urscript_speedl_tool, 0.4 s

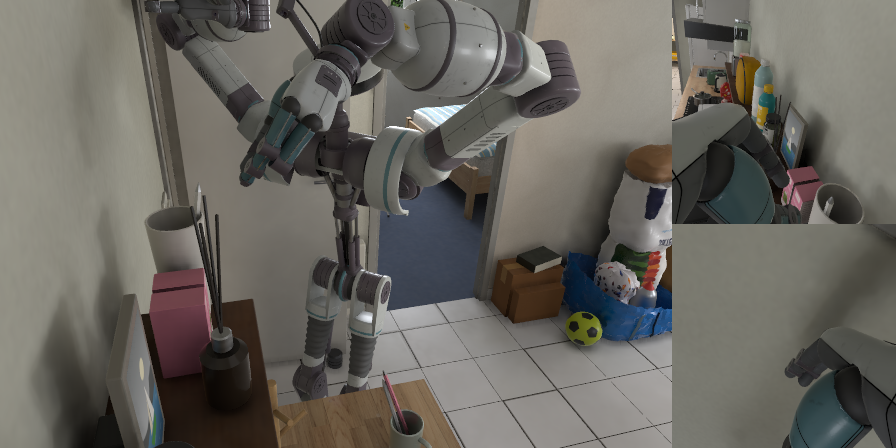R -293 81 1099, 10 -11 -99, -99 -3 -10, 119, tips 21 -14 152, 30 130 154, 6 130 155. L -106 240 599, -63 75 -19, -19 9 98, 11, tips 21 -36 153, 23 -80 155, 8 -55 93. Camera 997, 0 47 88, 100 0 0

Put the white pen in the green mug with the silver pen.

speedl(in_tool([0.000, 0.000, 0.000, 0.00, 0.00, 0.00]), a=5) # right
rq_move(0) # right
set_thumb([0.000, 0.000, 0.000]) # right
set_index([0.000, 0.000, 0.000]) # right
set_middle([0.000, 0.000, 0.000]) # right
speedl(in_tool([0.008, 0.002, 0.016, 0.02, -0.02, 0.02]), a=5) # left
rq_move(232) # left
set_thumb([0.000, 0.000, 0.000]) # left
set_index([0.000, 0.000, 0.000]) # left
set_middle([0.000, 0.000, 0.000]) # left
